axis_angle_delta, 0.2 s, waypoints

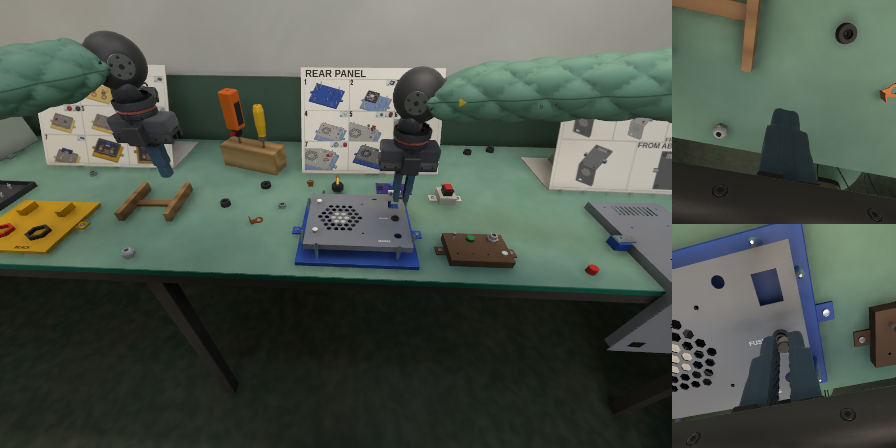R 657 -110 104, 0 0 -100, 0 -100 0, 10. L 659 403 149, 0 0 -100, 0 -100 0, 0. Base. Head 3 41. Camera 145 7 468, 75 4 -66, 5 -100 0

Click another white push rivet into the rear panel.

right position: 2.2 4.9 -0.3; rotation: 0.68 -0.73 0.04 0.5; gripper: 0.0
left position: 0.0 0.0 0.0; gripper: 0.0
base: 0.0 0.0 0.0
head: 0.1 0.0
